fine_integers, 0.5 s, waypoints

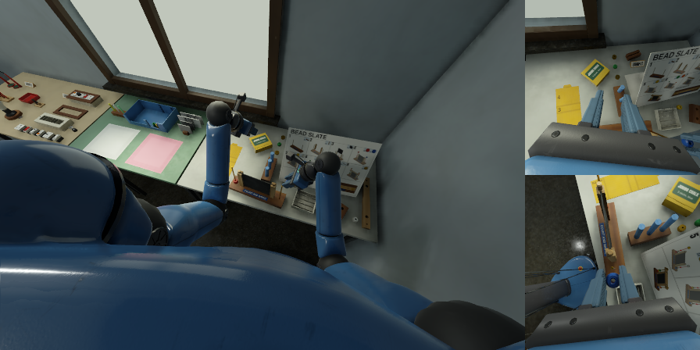R 451 18 222, 5 46 -88, 99 -10 1, 25. L 591 220 329, 58 -20 -79, -33 -94 0, 33. Base. Camera 94 19 868, 48 14 -87, 29 -96 0
45087,1756,22239,-20563,-18633,-5194,2509,59075,21977,32879,28319,-4792,9772,3331,0,0,0

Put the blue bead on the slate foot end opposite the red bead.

45041,1756,21429,-20576,-18634,-5203,2021,59075,21975,32876,28319,-4792,9772,3331,-8,-13,-2
